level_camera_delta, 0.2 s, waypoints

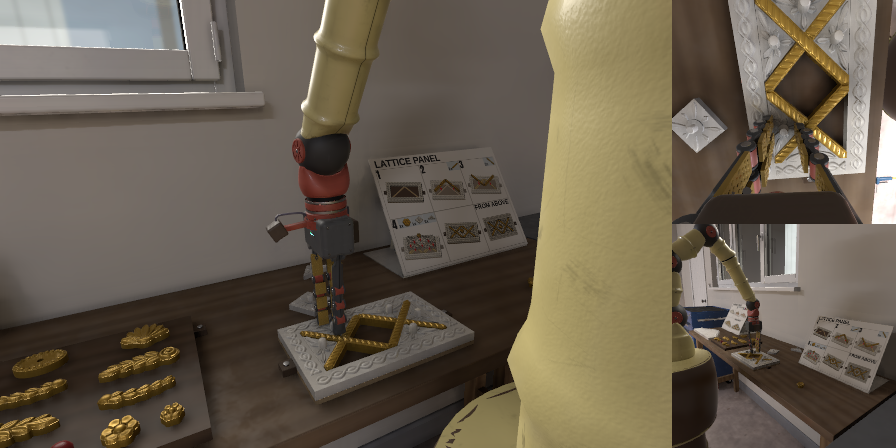R -19 314 541, 1 100 1, 39 1 -92, 28. Base. Camera 1160, -1 27 96, 100 5 0

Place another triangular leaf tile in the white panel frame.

R500496500500500500500 B500500500
